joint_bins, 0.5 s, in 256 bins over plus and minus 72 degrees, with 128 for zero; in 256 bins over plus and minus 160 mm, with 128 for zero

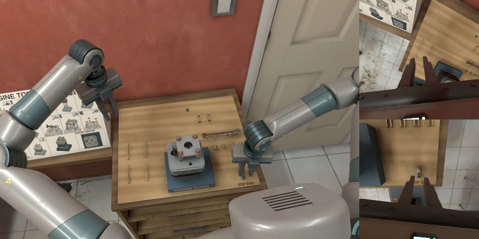R joints 101 30 -111 136 -95 72 -65, 403 -108 67, 0 0 -100, -17 -99 0, 26. L joints 109 54 -89 99 -76 103 -100, 584 347 285, 0 0 -100, 54 -84 0, 22. Torso joints 633. Base. Camera -5 151 1017, 59 -4 -81, -12 -99 -4

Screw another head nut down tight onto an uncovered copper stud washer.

123 127 125 127 121 127 129 52 128 128 128 128 128 128 128 44 128 128 128 128
